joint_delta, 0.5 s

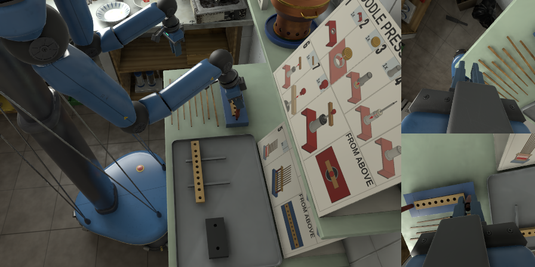R joints -21 13 92 -9 -88 28, 561 -74 128, 34 -5 -94, -14 -99 0, 14. L joints 12 -8 116 -1 -103 11, 391 287 108, 8 4 -100, 39 -92 0, 16. Torso joints 831. Base. Camera 278 -732 978, 11 55 -83, 97 -23 -2

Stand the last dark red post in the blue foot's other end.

R501499497500503499486 B500500500
